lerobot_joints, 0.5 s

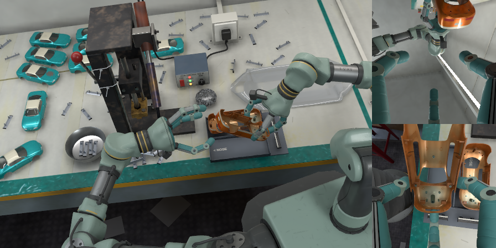R joints 76 35 -73 108 -114 84 -95, 479 -31 119, 4 53 -85, 77 -55 -31, 77, tips 0 -49 146, 40 23 146, -38 23 146. L joints 55 60 -55 103 -38 63 22, 456 143 263, 0 -100 0, 87 0 -50, 93, tips 0 55 147, 47 -27 146, -47 -27 146. Torso joints 261. Base. Camera -247 322 1192, 61 -11 -79, -32 -94 -11
{"right_j1.pos": 75.7, "right_j2.pos": 35.2, "right_j3.pos": -73.0, "right_j4.pos": 108.2, "right_j5.pos": -114.4, "right_j6.pos": 83.9, "right_j7.pos": -94.5, "right_grip.pos": 54, "right_thumb_x.pos": 0.0, "right_thumb_y.pos": -49.0, "right_thumb_z.pos": 146.4, "right_index_x.pos": 40.4, "right_index_y.pos": 23.0, "right_index_z.pos": 146.4, "right_middle_x.pos": -38.0, "right_middle_y.pos": 22.6, "right_middle_z.pos": 146.1, "left_j1.pos": 55.4, "left_j2.pos": 60.4, "left_j3.pos": -55.2, "left_j4.pos": 103.3, "left_j5.pos": -37.6, "left_j6.pos": 63.0, "left_j7.pos": 22.0, "left_grip.pos": 65, "left_thumb_x.pos": 0.0, "left_thumb_y.pos": 54.7, "left_thumb_z.pos": 146.8, "left_index_x.pos": 46.9, "left_index_y.pos": -26.8, "left_index_z.pos": 146.4, "left_middle_x.pos": -46.9, "left_middle_y.pos": -27.1, "left_middle_z.pos": 146.4, "t1.pos": 260.9, "forward.pos": 0.0, "left.pos": 0.0, "turn_left.pos": 0.0}

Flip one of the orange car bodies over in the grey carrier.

{"right_j1.pos": 52.6, "right_j2.pos": 43.9, "right_j3.pos": -52.5, "right_j4.pos": 109.3, "right_j5.pos": -88.0, "right_j6.pos": 61.9, "right_j7.pos": -117.8, "right_grip.pos": 44, "right_thumb_x.pos": 0.0, "right_thumb_y.pos": -33.4, "right_thumb_z.pos": 144.0, "right_index_x.pos": 20.9, "right_index_y.pos": 8.6, "right_index_z.pos": 141.4, "right_middle_x.pos": -22.1, "right_middle_y.pos": 14.2, "right_middle_z.pos": 143.1, "left_j1.pos": 56.6, "left_j2.pos": 58.0, "left_j3.pos": -56.3, "left_j4.pos": 105.3, "left_j5.pos": -38.3, "left_j6.pos": 58.1, "left_j7.pos": 25.7, "left_grip.pos": 65, "left_thumb_x.pos": 0.0, "left_thumb_y.pos": 54.5, "left_thumb_z.pos": 146.5, "left_index_x.pos": 47.2, "left_index_y.pos": -27.0, "left_index_z.pos": 146.4, "left_middle_x.pos": -47.3, "left_middle_y.pos": -27.2, "left_middle_z.pos": 146.4, "t1.pos": 261.0, "forward.pos": 0.0, "left.pos": 0.2, "turn_left.pos": 0.0}
